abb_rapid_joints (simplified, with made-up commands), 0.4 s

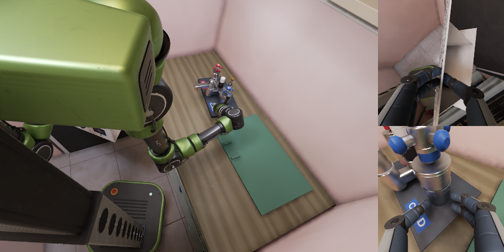R joints 55 3 95 61 -87 38, 500 -548 906, 74 -27 -62, -34 -94 0, 36, tips 0 -27 145, 12 26 147, -12 26 147. L joints -8 -4 142 -5 -103 160, 406 223 1033, -4 29 -96, 94 -32 -13, 0, tips 0 7 144, 12 -6 146, -12 -7 146. Torso joints 663. Base. Camera -175 -321 1671, 56 -4 -82, 5 -100 8
T_ROB_R: MoveAbsJ [55.4,3.4,94.9,61.0,-87.3,38.1], v10, fine, tool0;
T_ROB_R: g_MoveTo 36.1;
T_ROB_R: Set_thumb [0.0,-27.2,145.3];
T_ROB_R: Set_index [11.5,26.0,146.6];
T_ROB_R: Set_middle [-11.5,25.9,146.7];
T_ROB_L: MoveAbsJ [-8.2,-4.1,142.0,-5.4,-103.0,160.0], v10, fine, tool0;
T_ROB_L: g_MoveTo 0.0;
T_ROB_L: Set_thumb [0.0,7.3,144.5];
T_ROB_L: Set_index [11.5,-6.1,145.5];
T_ROB_L: Set_middle [-11.5,-6.8,145.8];
Set_torso [662.9];
Set_base [0.0,0.0,0.0];

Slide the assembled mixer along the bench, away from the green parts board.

T_ROB_R: MoveAbsJ [52.3,6.6,90.8,60.6,-84.8,38.3], v60, fine, tool0;
T_ROB_R: g_MoveTo 36.6;
T_ROB_R: Set_thumb [0.0,-27.8,145.9];
T_ROB_R: Set_index [11.5,25.7,146.5];
T_ROB_R: Set_middle [-11.5,25.6,146.5];
T_ROB_L: MoveAbsJ [-8.2,-4.0,141.9,-5.4,-103.1,159.9], v10, fine, tool0;
T_ROB_L: Set_thumb [0.0,-17.3,129.9];
T_ROB_L: Set_index [11.5,17.0,131.5];
T_ROB_L: Set_middle [-11.5,16.6,132.4];
Set_base [-0.1,0.1,0.0];
